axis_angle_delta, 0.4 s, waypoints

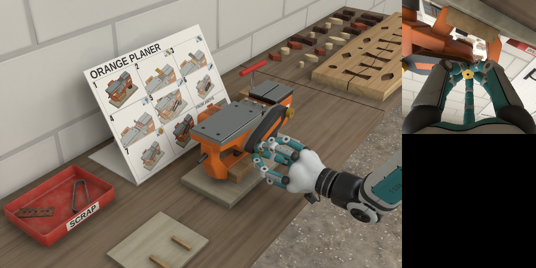R 646 -334 112, 100 -1 0, 1 85 53, 20, tips 0 -19 147, 16 -6 146, 10 13 146, -10 15 147, -19 -7 147. Base. Camera 237 390 698, 53 -65 -54, -78 -63 0

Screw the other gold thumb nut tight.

position: 0.0 0.0 0.1; rotation: -1.00 -0.08 0.01 1.5; gripper: 2.1; thumb: 0.0 -0.1 0.0; index: 0.0 0.0 -0.1; middle: 0.1 0.0 0.0; ring: 0.0 0.1 0.0; little: -0.1 0.0 0.0
base: 0.0 0.0 0.0
